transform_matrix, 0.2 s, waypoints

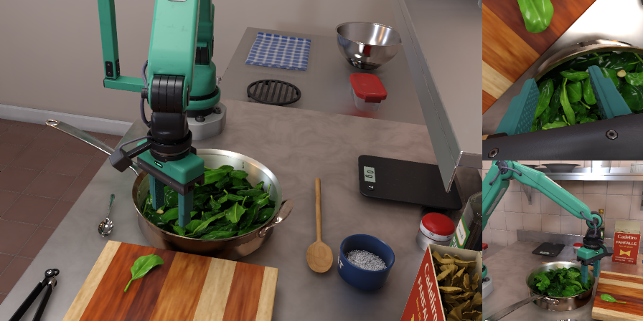R 490 83 111, 0 0 -100, -52 -86 0, 55. Camera 1127 279 659, -83 -11 -55, -17 98 6
matrix: 0.856 -0.517 -0.003 0.490 -0.517 -0.856 -0.001 0.083 -0.002 0.002 -1.000 0.111; gripper: 0.055

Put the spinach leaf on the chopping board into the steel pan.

matrix: 0.859 -0.512 -0.002 0.546 -0.512 -0.859 0.000 0.065 -0.001 0.001 -1.000 0.101
